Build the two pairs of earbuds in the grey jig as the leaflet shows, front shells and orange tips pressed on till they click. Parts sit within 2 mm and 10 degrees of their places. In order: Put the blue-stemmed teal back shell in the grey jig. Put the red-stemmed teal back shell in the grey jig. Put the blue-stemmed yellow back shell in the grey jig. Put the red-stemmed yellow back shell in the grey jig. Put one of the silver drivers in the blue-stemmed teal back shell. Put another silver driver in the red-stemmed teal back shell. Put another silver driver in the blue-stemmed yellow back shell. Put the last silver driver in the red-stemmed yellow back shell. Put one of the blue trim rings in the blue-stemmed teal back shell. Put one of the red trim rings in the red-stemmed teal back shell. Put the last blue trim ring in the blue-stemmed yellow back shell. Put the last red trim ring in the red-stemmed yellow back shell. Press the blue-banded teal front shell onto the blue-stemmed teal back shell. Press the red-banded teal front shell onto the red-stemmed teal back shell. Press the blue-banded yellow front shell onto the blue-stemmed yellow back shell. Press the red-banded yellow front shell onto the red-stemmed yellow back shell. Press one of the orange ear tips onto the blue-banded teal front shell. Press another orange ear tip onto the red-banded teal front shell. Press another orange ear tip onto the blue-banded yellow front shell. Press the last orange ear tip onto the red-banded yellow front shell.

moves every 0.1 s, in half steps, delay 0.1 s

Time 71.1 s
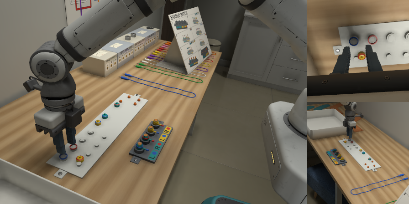C531 R455606356501600501536499593028e532495363

hold
hold
hold
hold
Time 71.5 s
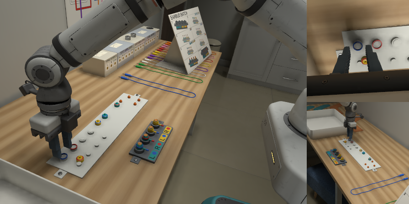C531 R453608355501600500536499593028e530498362

R500506500
R500514500
R500520500
R500518500
R500512500
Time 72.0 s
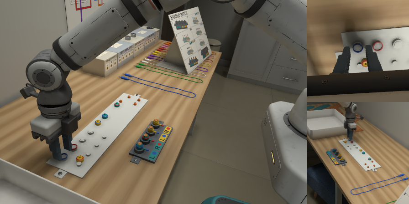C531 R453611355501600500536499593028e529500362

R500506500
hold
hold
R500500500
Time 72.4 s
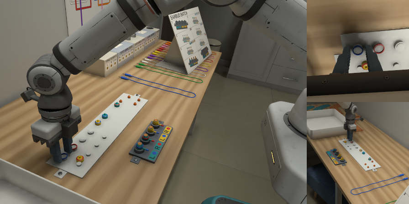C531 R453612355501600500536499593028e529501362

hold
R502500501500500500488
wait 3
R500498500
R500484500500500500496
